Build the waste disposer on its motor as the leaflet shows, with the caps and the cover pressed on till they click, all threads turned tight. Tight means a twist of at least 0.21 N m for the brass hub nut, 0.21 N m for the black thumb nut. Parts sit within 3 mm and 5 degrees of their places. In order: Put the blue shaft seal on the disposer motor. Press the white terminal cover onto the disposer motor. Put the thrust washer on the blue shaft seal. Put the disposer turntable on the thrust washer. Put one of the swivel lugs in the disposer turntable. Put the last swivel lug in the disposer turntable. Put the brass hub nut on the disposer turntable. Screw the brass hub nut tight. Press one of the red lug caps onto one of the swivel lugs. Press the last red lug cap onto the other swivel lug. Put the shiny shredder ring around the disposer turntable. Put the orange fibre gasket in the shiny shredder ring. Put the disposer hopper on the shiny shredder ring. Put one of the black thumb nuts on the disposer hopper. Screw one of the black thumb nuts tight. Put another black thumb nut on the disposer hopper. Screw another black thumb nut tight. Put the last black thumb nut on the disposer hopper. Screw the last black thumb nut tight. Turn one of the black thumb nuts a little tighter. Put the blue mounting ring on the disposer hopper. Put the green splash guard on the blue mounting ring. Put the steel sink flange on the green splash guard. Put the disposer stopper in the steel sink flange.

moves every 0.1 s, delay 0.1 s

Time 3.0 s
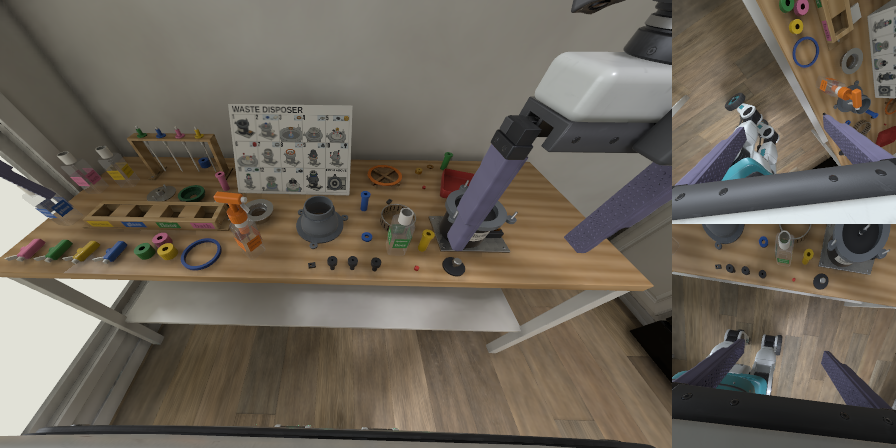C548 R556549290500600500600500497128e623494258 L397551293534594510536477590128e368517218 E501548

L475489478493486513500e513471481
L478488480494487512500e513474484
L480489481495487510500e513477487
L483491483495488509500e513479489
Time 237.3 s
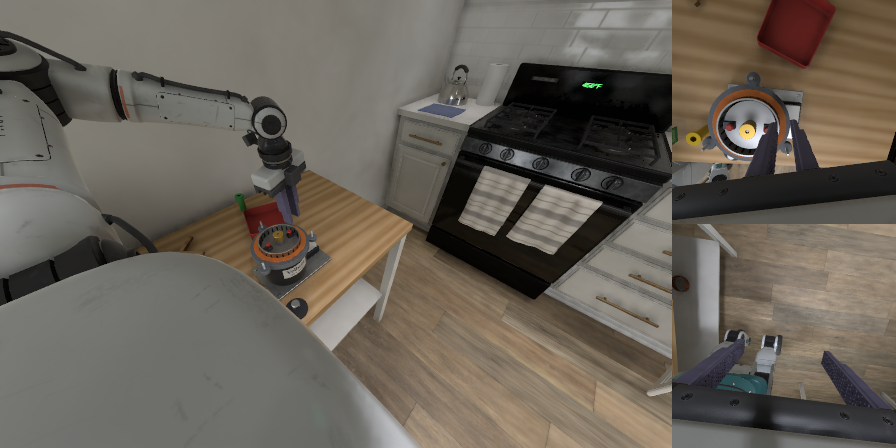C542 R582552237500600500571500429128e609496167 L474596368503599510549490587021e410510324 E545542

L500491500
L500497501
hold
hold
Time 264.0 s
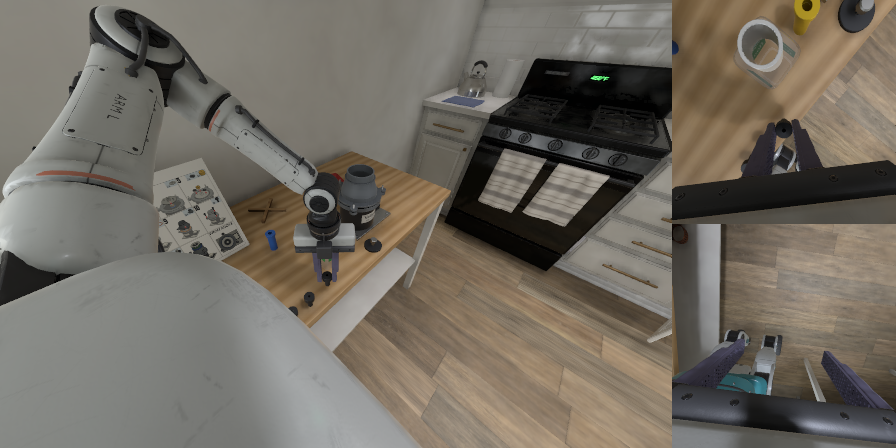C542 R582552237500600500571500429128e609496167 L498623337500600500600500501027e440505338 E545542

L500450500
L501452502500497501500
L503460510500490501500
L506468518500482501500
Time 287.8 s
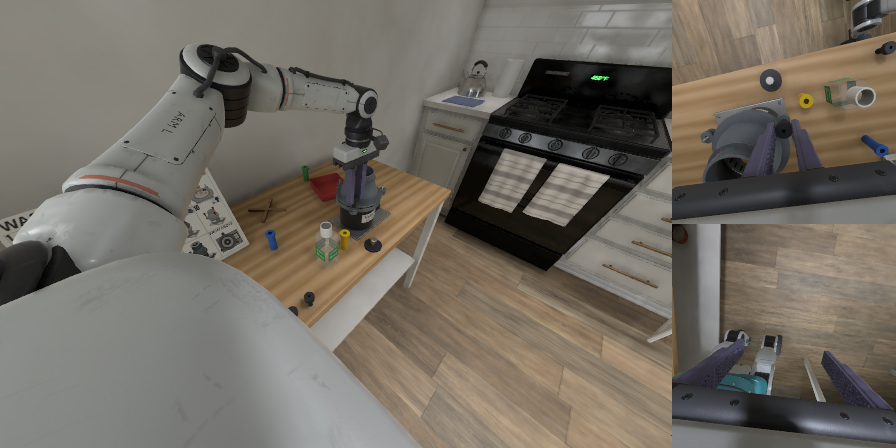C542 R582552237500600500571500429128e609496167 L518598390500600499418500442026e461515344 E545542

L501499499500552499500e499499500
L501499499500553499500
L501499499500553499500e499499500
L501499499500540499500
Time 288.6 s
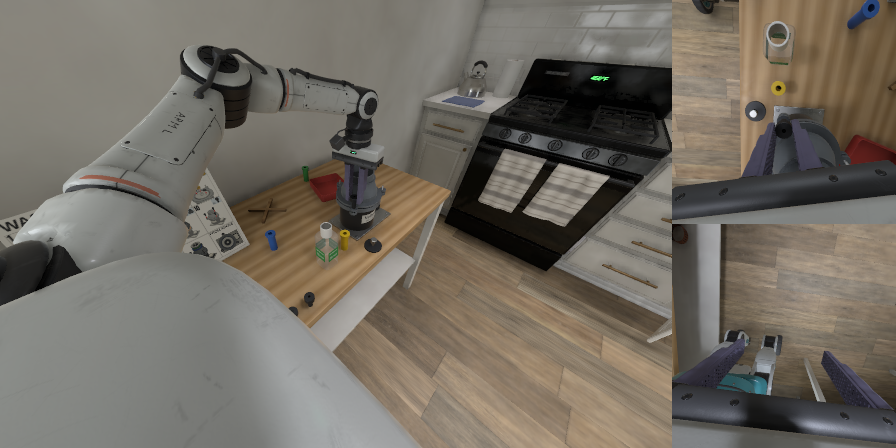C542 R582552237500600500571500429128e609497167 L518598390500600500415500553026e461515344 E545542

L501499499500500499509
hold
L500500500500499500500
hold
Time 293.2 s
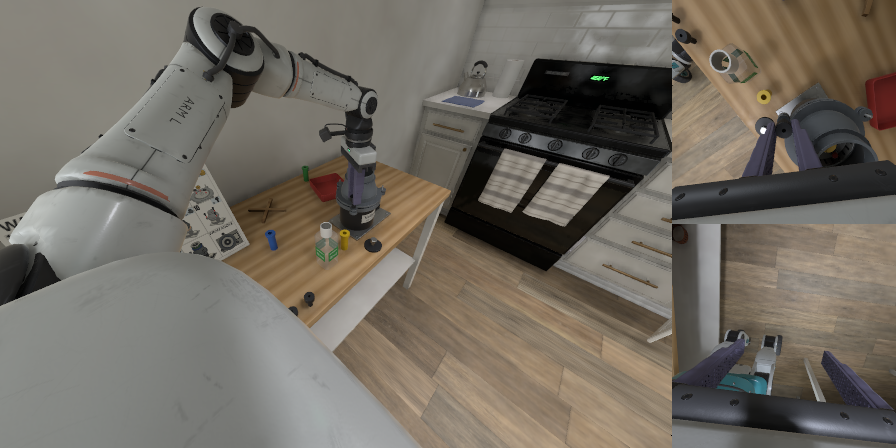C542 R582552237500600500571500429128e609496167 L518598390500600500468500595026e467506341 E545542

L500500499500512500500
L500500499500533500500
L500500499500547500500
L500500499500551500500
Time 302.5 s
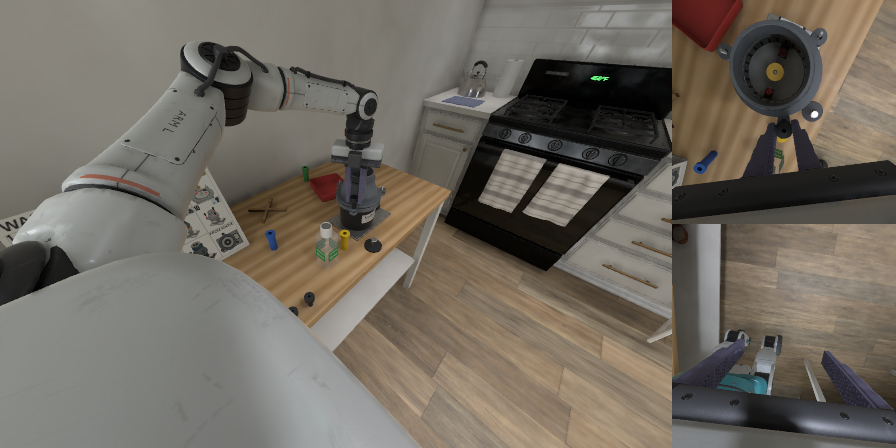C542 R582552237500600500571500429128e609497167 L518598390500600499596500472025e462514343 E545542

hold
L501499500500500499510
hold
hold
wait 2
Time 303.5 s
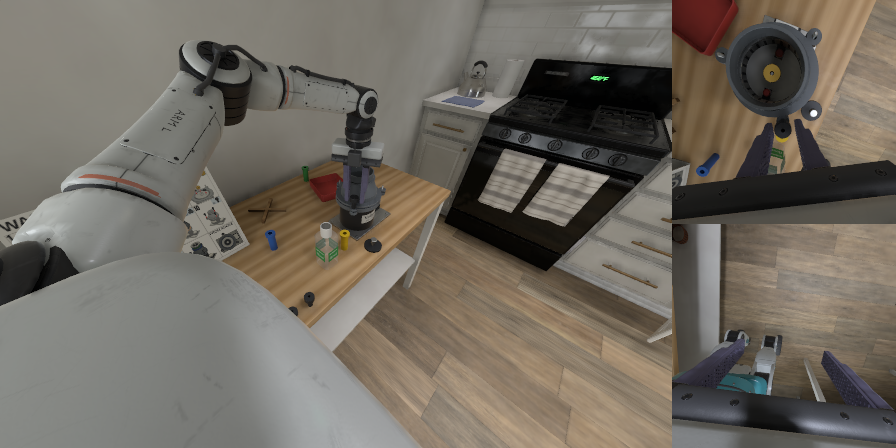C542 R582552237500600500571500429128e609496167 L518597390500600500595500470035e462514343 E545542

L499474496
L496473486
L491481473500499500500
L486492462
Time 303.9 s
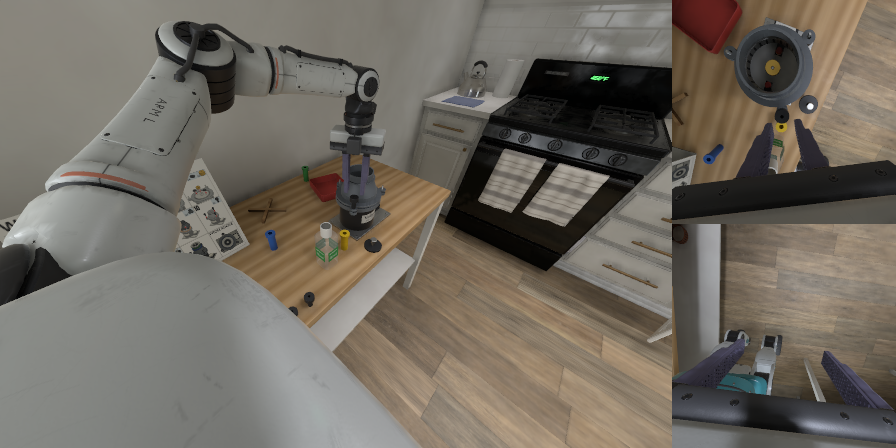C542 R582552237500600500571500429128e609497167 L517587385501600500596499470035e458509342 E545542

L484500454499499500500
L484503450499499500500
L483504449
L483505449499498501500
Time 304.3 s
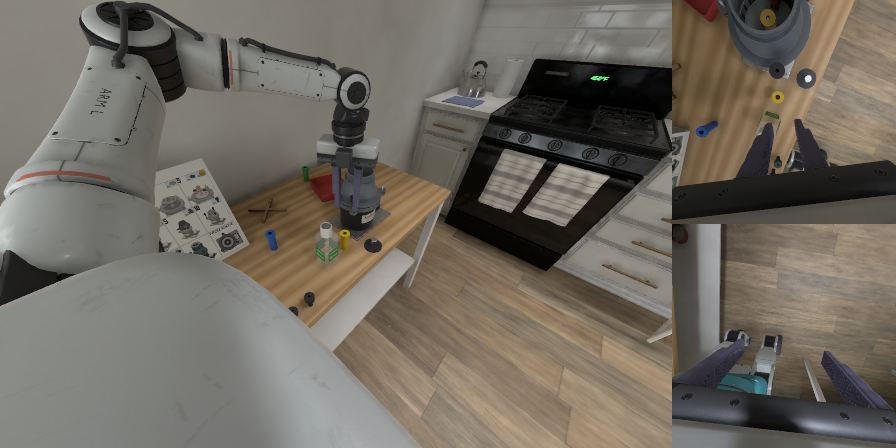C542 R582552237500600500571500429128e609497167 L510587365501600500596499472035e443505339 E545542

L483505450
L485510456
L488519465499499500500e486511499
L493524477e493512502
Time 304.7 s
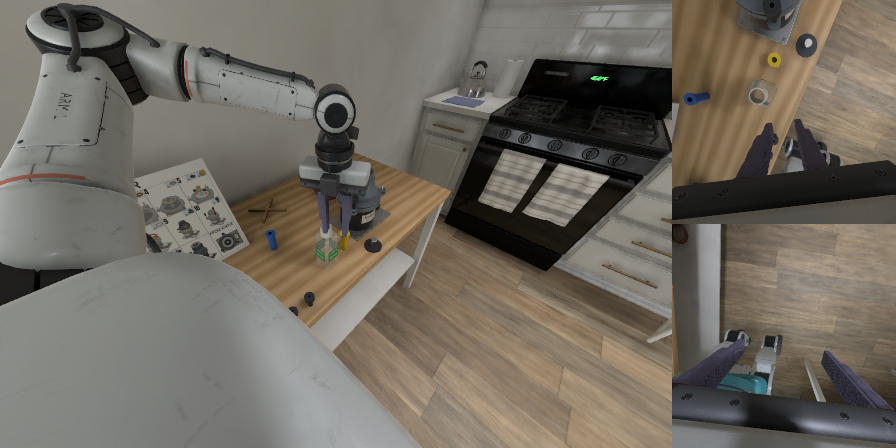C542 R582552237500600500571500429128e609497167 L503591345500600501596500474035e431506336 E545542

L497523490
L499516498
L499507500
hold
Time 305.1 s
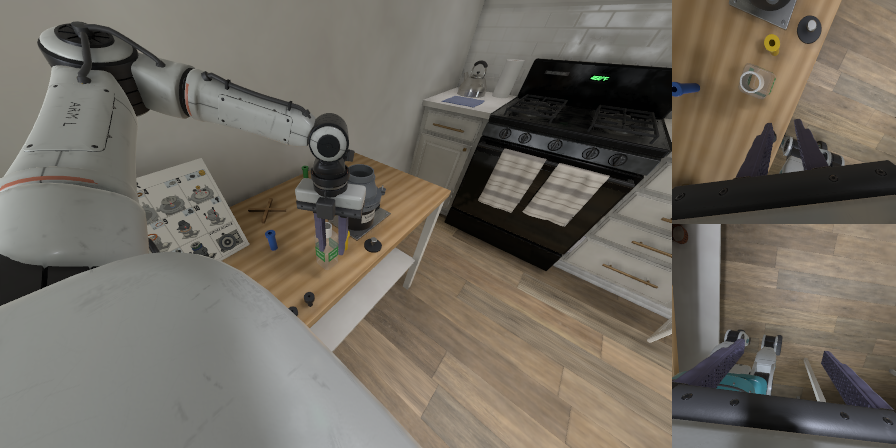C542 R582552237500600500571500429128e609497167 L502599341500600500597500474035e430509337 E545542

L500500500
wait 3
L501500500
hold
hold
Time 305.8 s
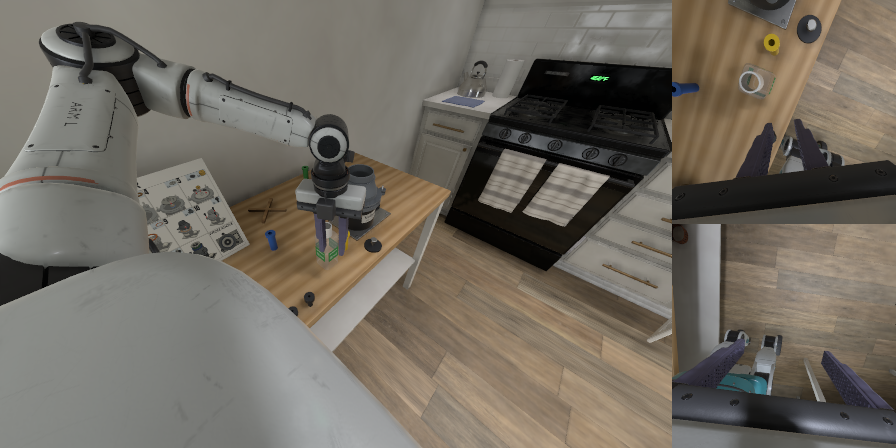C542 R582552237500600500571500429128e609496167 L502599341500600500597499474035e430509337 E545542

hold
B496500500
B484500501
L499499500 B469500501
B459500501
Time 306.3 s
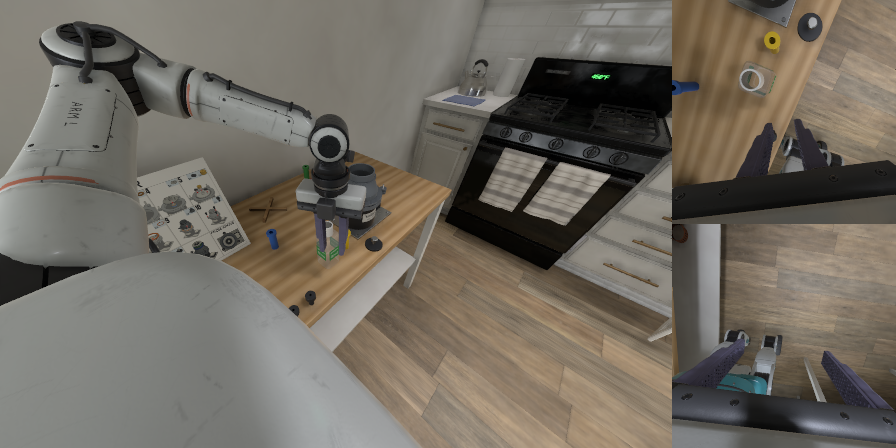C543 R582552237500600500571500429128e608496167 L502599340500600499597500474035e429509336 E545542

B459500501
B469500501
B486500501
hold
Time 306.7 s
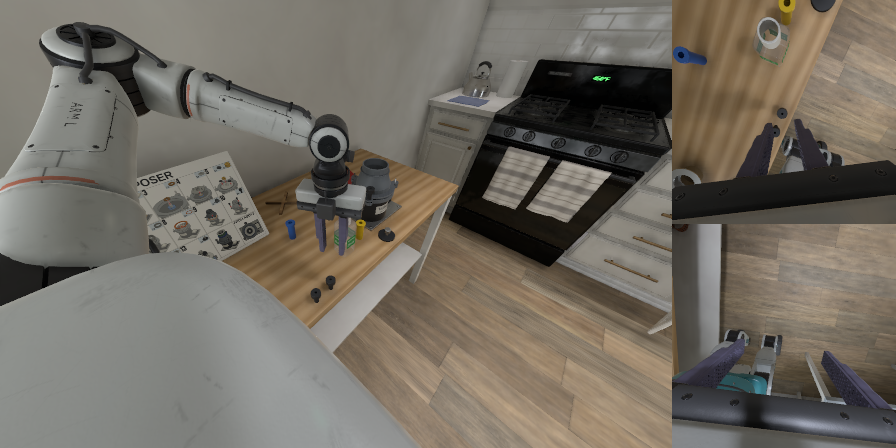C542 R583552237500600500571500429128e609497168 L502599341501600500597499474035e430509337 E545542

hold
hold
hold
hold
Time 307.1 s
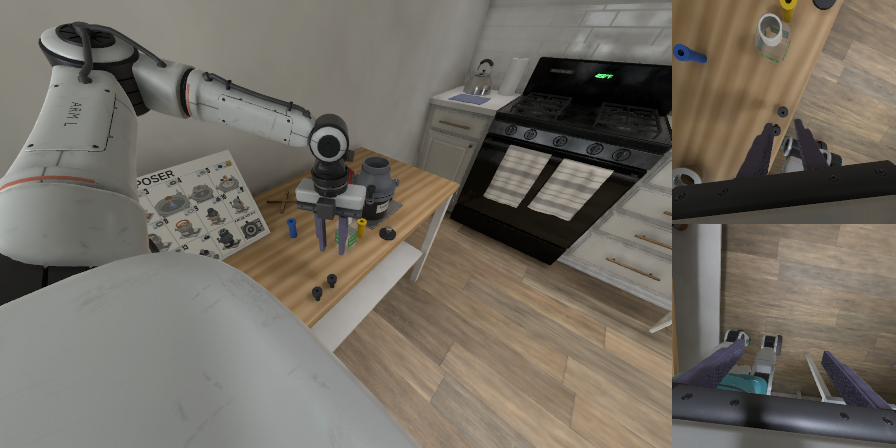C542 R582552237500600500571500429128e608496167 L502599341500600500597499474035e430509337 E545542

hold
L499510499500500500509
L498521498
L498535498
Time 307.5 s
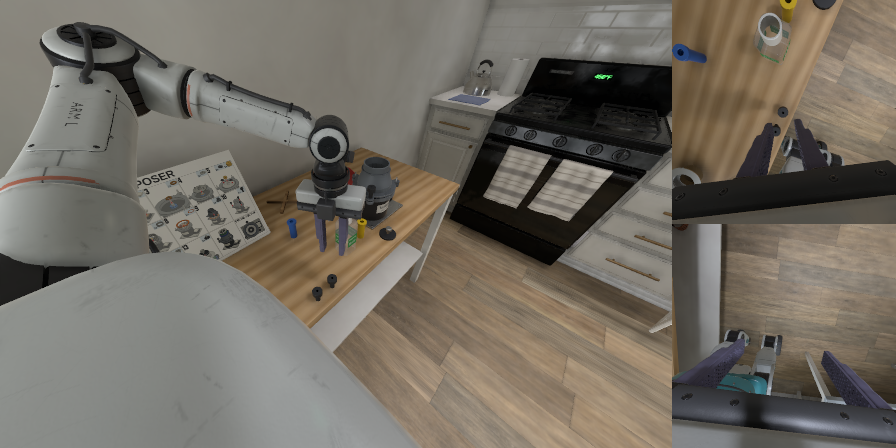C542 R582552237500600500571500429128e609497167 L502601341500600500597499474035e430510337 E545542

L499544499
L499539500501500500500
L499526500
L500513500500500500500
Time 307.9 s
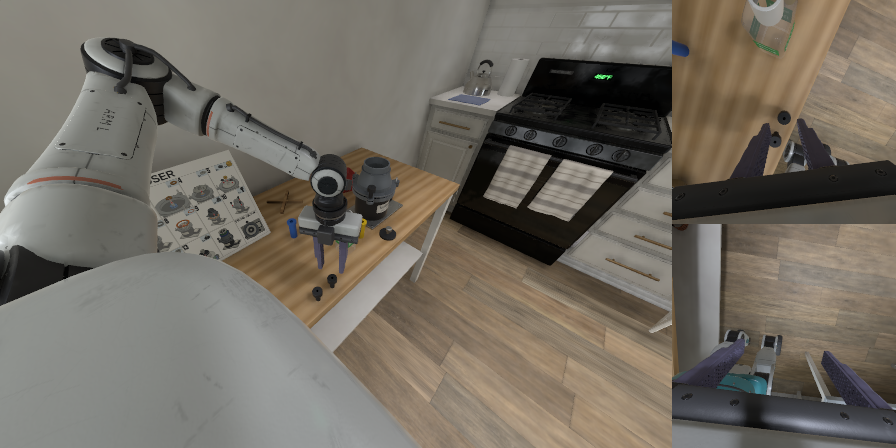C542 R582552237500600500571500429128e609496167 L501617340500600500597500474044e435513340 E545542

hold
hold
hold
hold
L500503500
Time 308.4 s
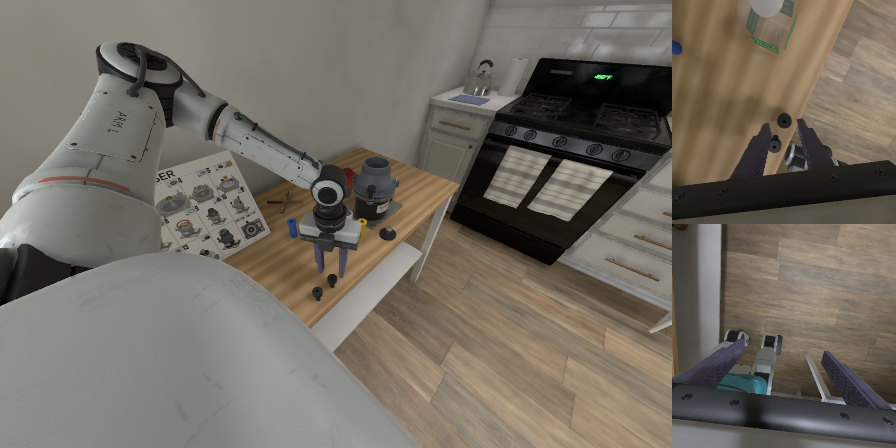C542 R582552237500600500571500429128e609496167 L501621340500600500597500474044e437514341 E545542

L500507500e506498501
L500513500e512496502
L501517500e516496503
L500517500e515496502
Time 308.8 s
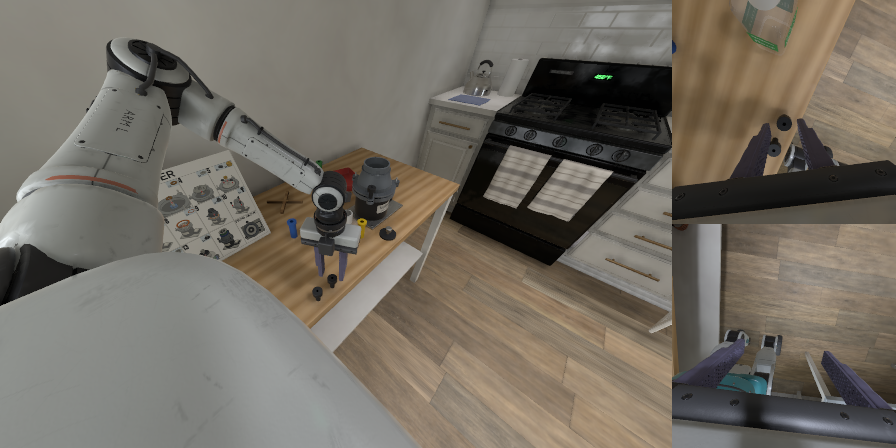C542 R582552237500600500571500429128e609497167 L501625340500600500597500474044e440513341 E545542

L500514500e513498502
L500509500e509498501
L500505500e507496500
hold
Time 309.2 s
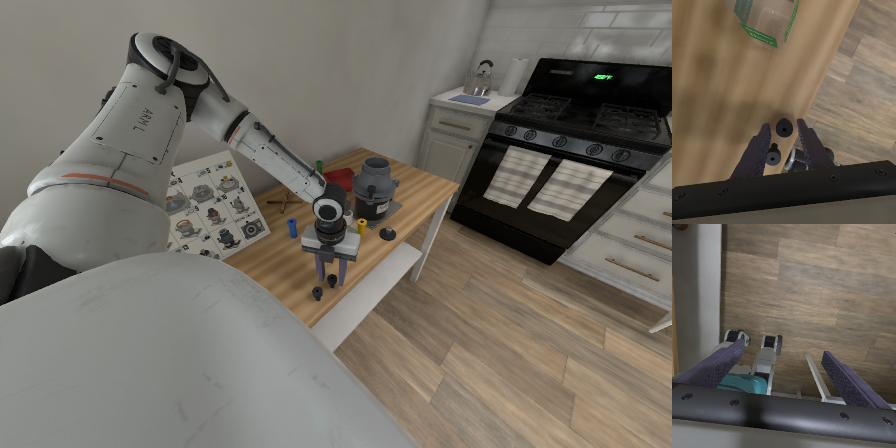C542 R582552237500600500571500429128e609496167 L501630340500600500597500474044e446512342 E545542

hold
L500500500500500500460
L500500500500500500460
L500500500500500500460
L500500500500500500464
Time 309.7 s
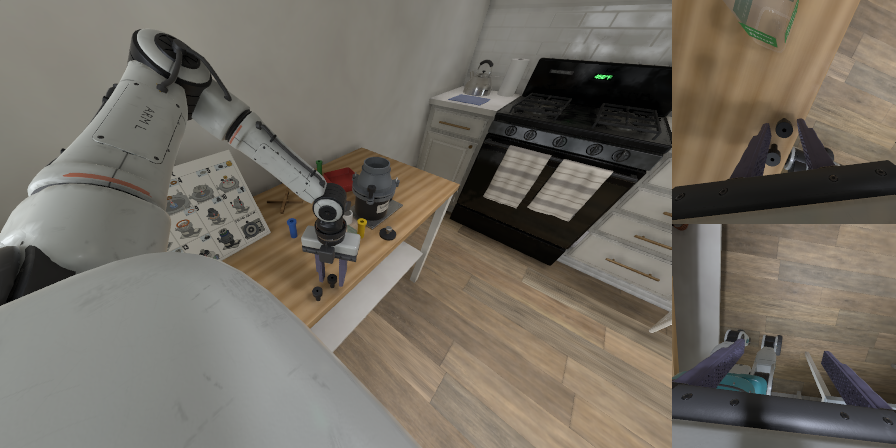C542 R582552237500600500571500429128e609496167 L501630340500600500597500474036e447511342 E545542

hold
hold
L500499500
L500495500
L500488500
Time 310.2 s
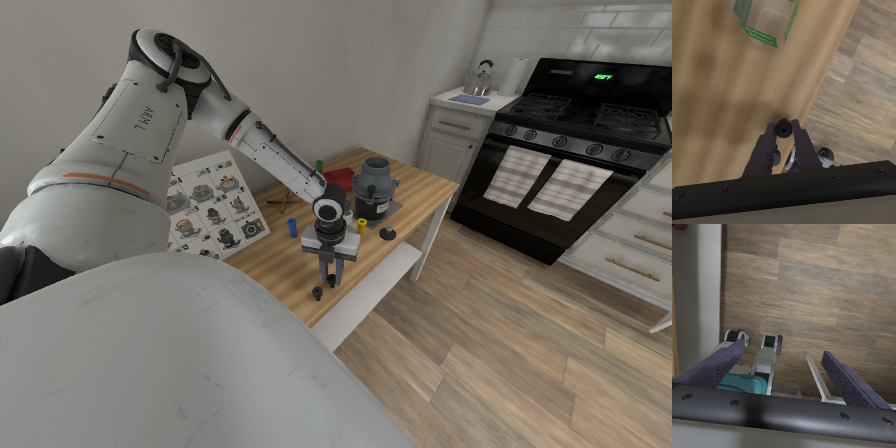C542 R582552237500600500571500429128e609496167 L501630340500600500597500474026e447511342 E545542

L500474500
L500462500
L500454504
L500451509
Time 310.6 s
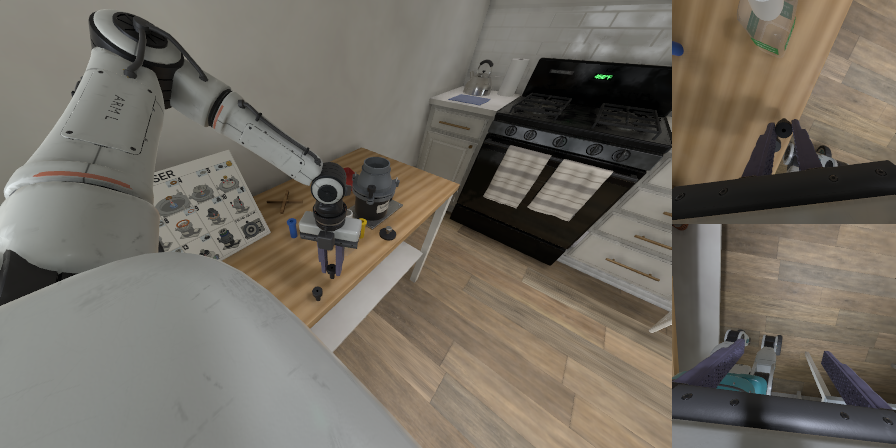C542 R582552237500600500571500429128e609496167 L501617341500600500597500474026e441507339 E545542

L501452518
L501455527
L502457532
L502458533
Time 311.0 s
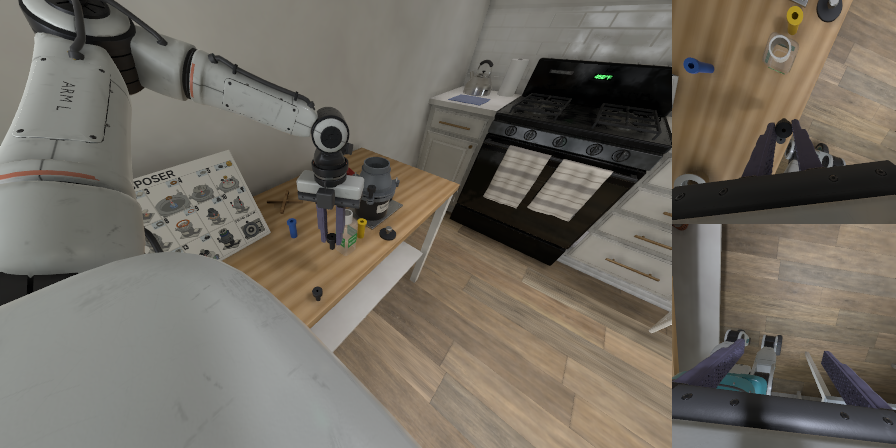C542 R582552237500600500571500429128e609496167 L502596350500600500597500474026e433502335 E545542

L502458534
L501458534
L502458534
L502460532
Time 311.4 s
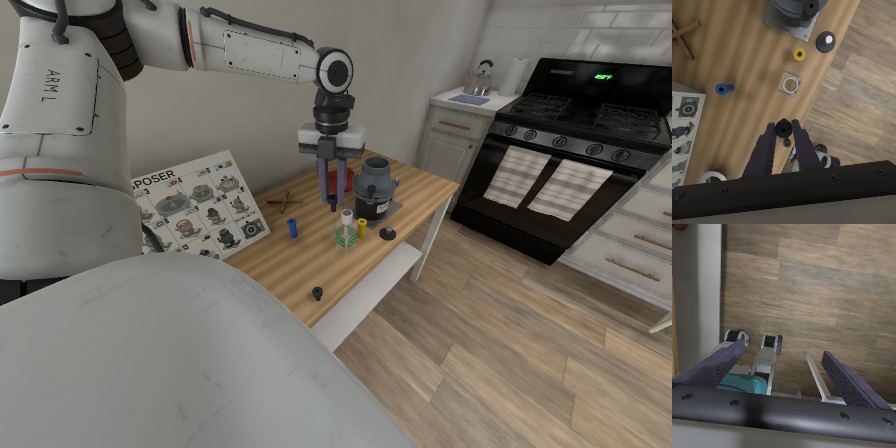C542 R582552237500600500571500429128e609496167 L502579363500600499597499474026e435498333 E545542

L501469524
L501480516
L500490508
L500497503501500500500
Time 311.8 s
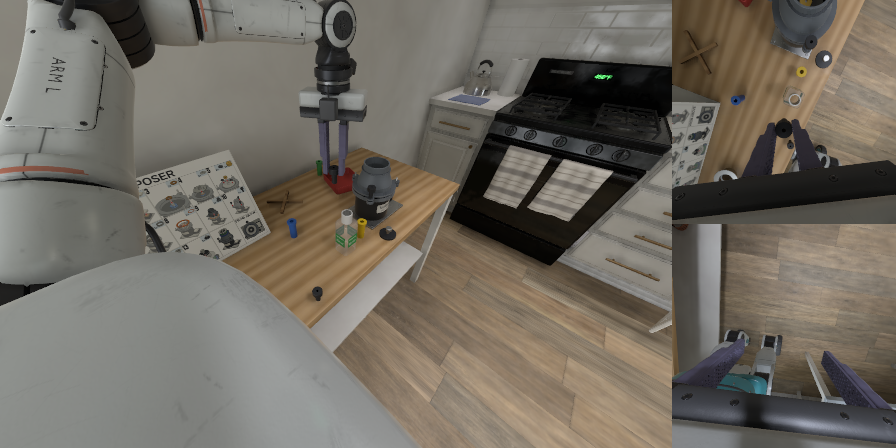C542 R582552237500600500571500429128e609496167 L503564374500600499597500474026e440494333 E545542

hold
hold
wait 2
B503500500
B511500500
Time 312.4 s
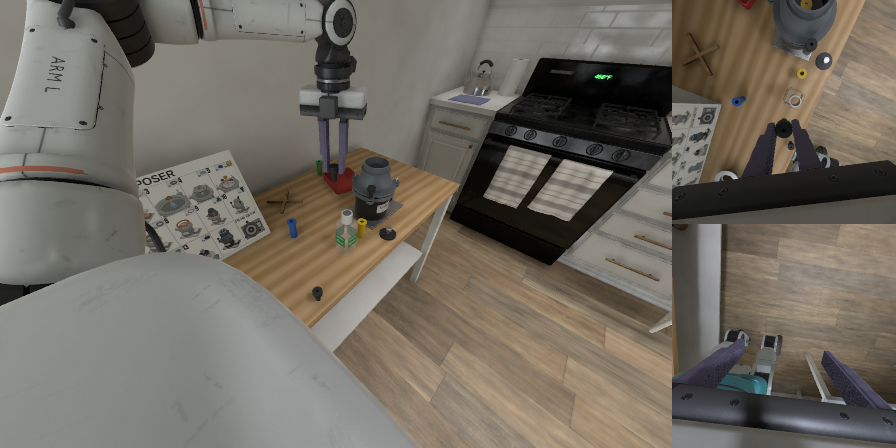C542 R582552237500600500571500429128e609496167 L503564374500600500597500474026e440494333 E545542

B522500500
B533500500
B542500500
B550500500
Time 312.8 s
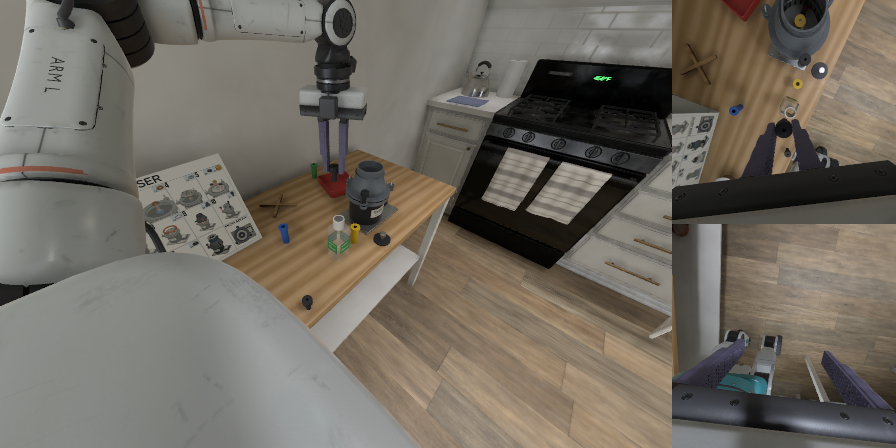C542 R582552237500600500571500429128e607497166 L503564374500600500597500474026e439494331 E545542

B557500501
B562500501
B564500500
B564500500
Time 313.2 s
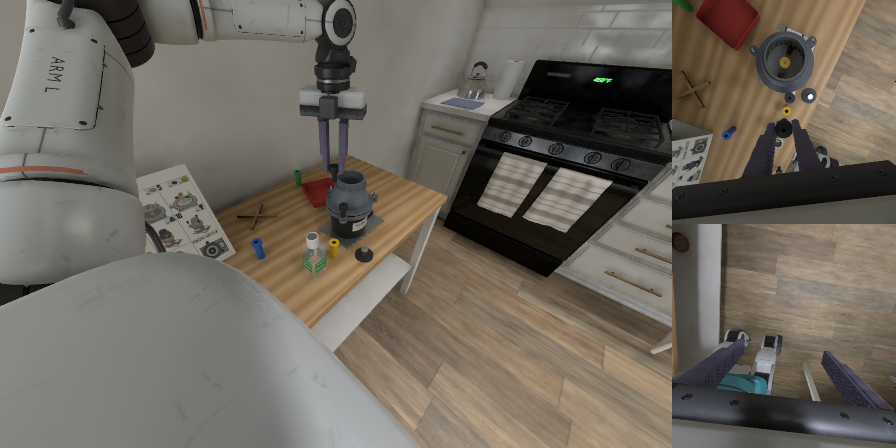C542 R582552237500600500571500429128e606496165 L503564374500600500597500474026e438494330 E545542

B563500500
B559500500
B554500501
B547500501
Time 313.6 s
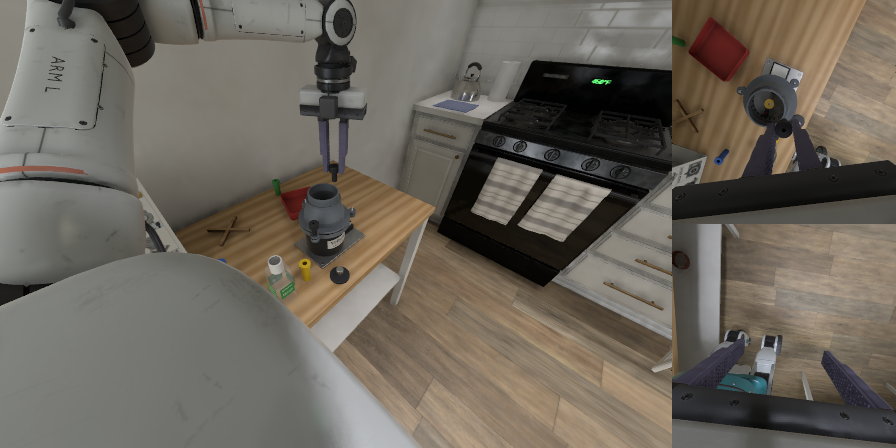C542 R582552237500600500571500429128e606496165 L503564374500600500597500474026e438494330 E545542

B538500500
B528500500
B517500500
B507500500
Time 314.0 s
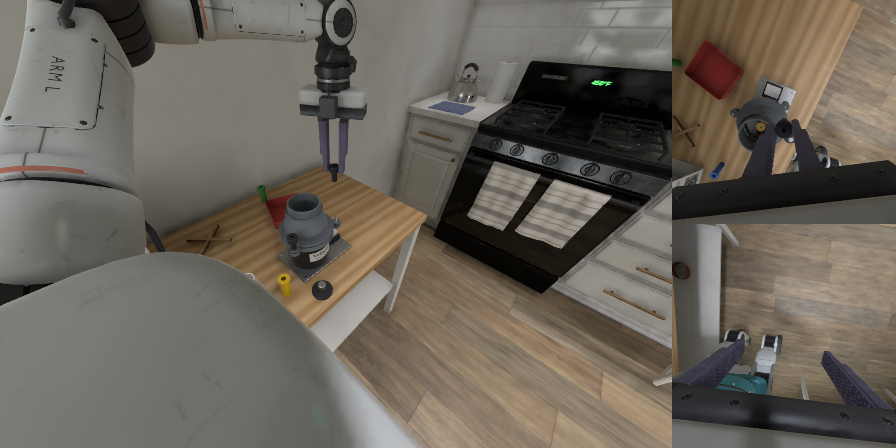C542 R582552237500600500571500429128e608496166 L503564374500600500597500474026e439494332 E545542

hold
hold
hold
hold
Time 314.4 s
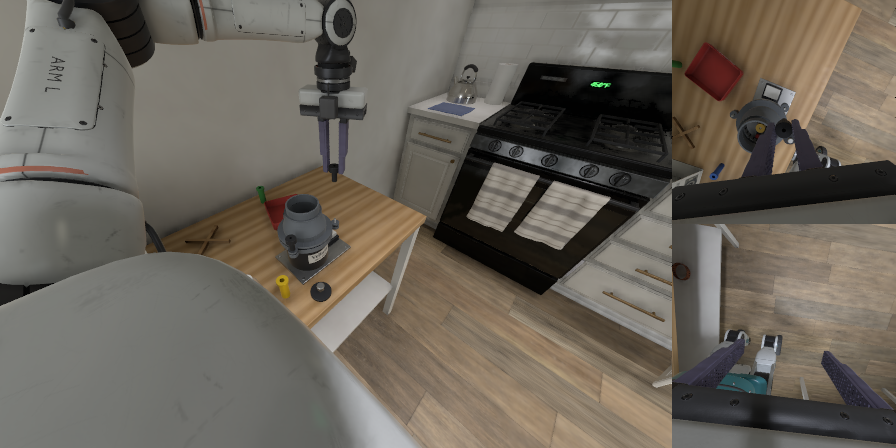C542 R582552237500600500571500429128e609496167 L503564374500600500597500474026e440494333 E545542

L500507499
L500515497500501500500
L500526497
L500536497
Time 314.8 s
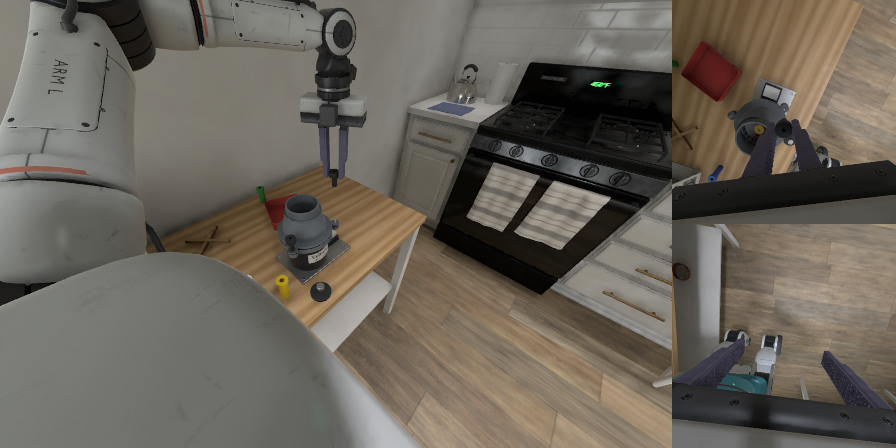C542 R582552237500600500571500429128e609496167 L503569373500600500596500473026e440495333 E545542

L500540498
L500539499
L500533500
L501524500
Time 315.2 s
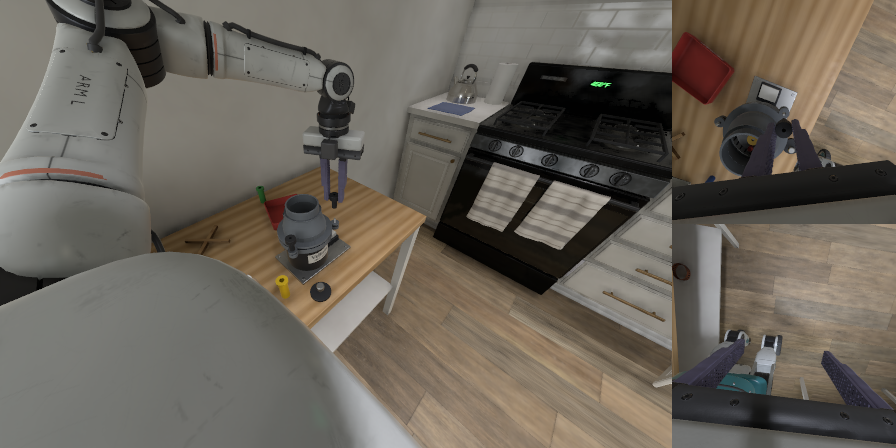C542 R582552237500600500571500429128e609496167 L503586373500600500596500473026e440500336 E545542

L500515500
L500508500
L500504500
hold
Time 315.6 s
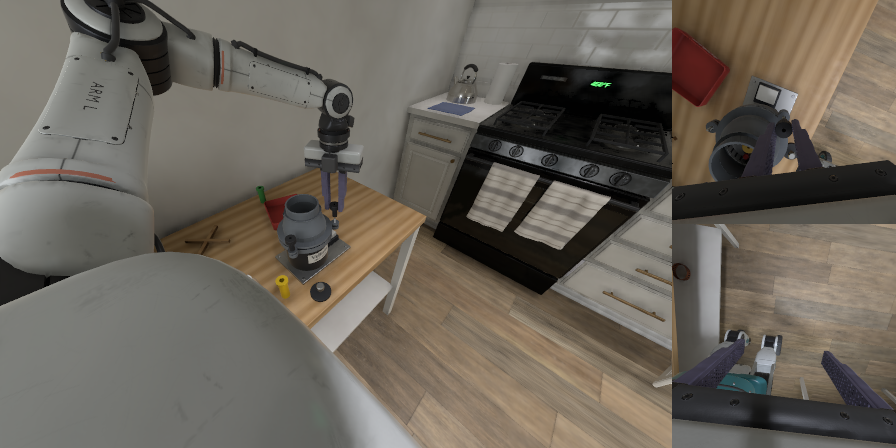C542 R582552237500600500571500429128e609496167 L503592373500600500596500473026e440502337 E545542

hold
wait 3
L499499500
hold
hold
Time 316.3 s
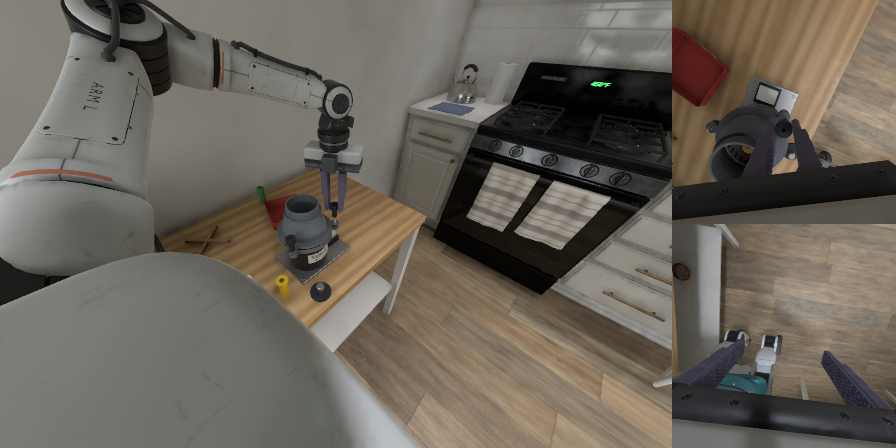C542 R582552237500600500571500429128e609496167 L503592373500600500596500473026e440502337 E545542

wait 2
L500501500
L500502500
L500503500500501501500
L500503500
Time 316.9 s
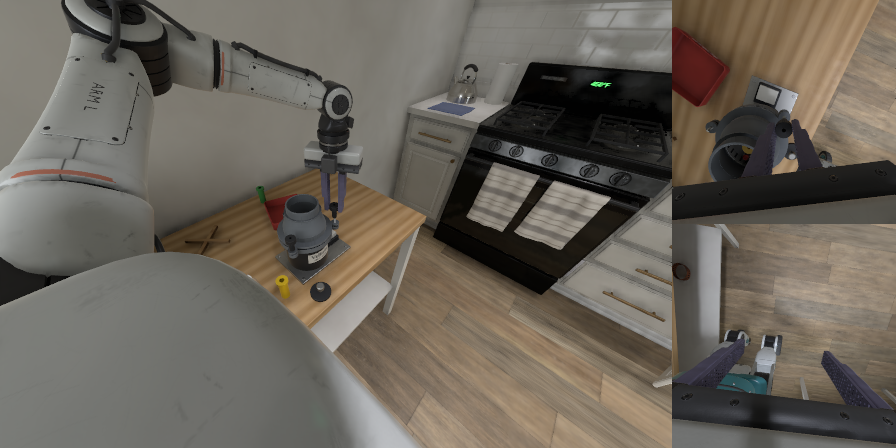C542 R582552237500600500571500429128e609496167 L503593373500600500596500473026e440502337 E545542

L500504500
L500505500
L500505500
L500504500
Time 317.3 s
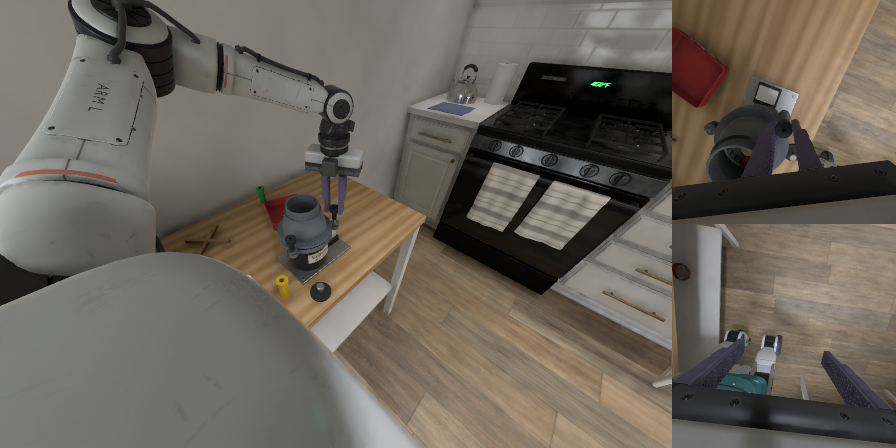C542 R582552237500600500571500429128e609496167 L503594373499600500596501472026e441503338 E545542

L500505500
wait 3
L499504500
L499503500
L500502500
